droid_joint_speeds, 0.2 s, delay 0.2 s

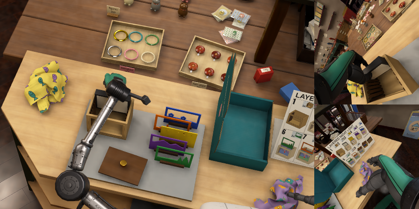R joints 10 115 66 131 -71 84 -43, 418 -142 299, 42 63 -65, 62 -73 -31, 96, tips 15 -12 123, 21 106 124, 4 106 125, -13 107 122, -28 104 102. L joints -12 95 54 90 71 -81 12, 537 581 156, -6 26 -96, -96 -27 -1, 9, tips 16 -30 124, 16 -63 125, 6 -45 63, -10 -43 56, -22 -42 51. Torso joints 106. Base. Camera -384 110 1694, 52 17 -84, 43 -90 9

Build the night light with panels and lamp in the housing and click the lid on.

[0.00, 0.00, 0.00, 0.00, 0.00, 0.00, 0.00, 0.00, 0.000, 0.000, 0.000, 0.000, 0.000, 0.000, 0.000, 0.000, 0.000, 0.000, 0.000, 0.000, 0.000, 0.000, 0.000, -0.01, -0.04, -0.03, 0.04, -0.03, 0.03, 0.02, 1.00, 0.000, 0.000, 0.000, 0.000, 0.000, 0.000, 0.000, 0.000, 0.000, 0.000, 0.000, 0.000, 0.000, 0.000, 0.000, 0.000, 0.000, 0.000, 0.00]
